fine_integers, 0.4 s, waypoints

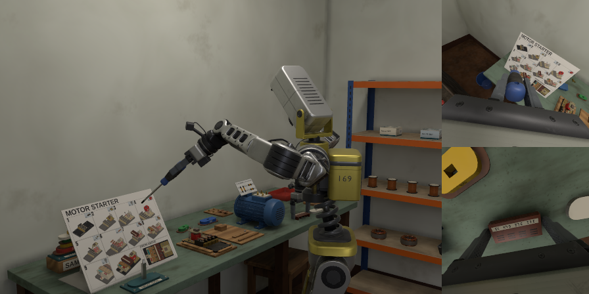R 94 -665 17, 0 0 -100, -60 -80 0, 109. L 483 290 424, 79 0 -61, 0 -100 0, 32. Base. Camera 59 1747 717, 18 -97 -14, -98 -18 0
9369,-66501,1733,29799,-9879,7,10908,48281,29028,42395,28222,34,13794,3177,0,0,0

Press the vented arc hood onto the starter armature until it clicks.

9368,-66497,1758,29746,-9881,-19,6739,48272,29027,42415,28213,32,13815,2271,0,0,-3
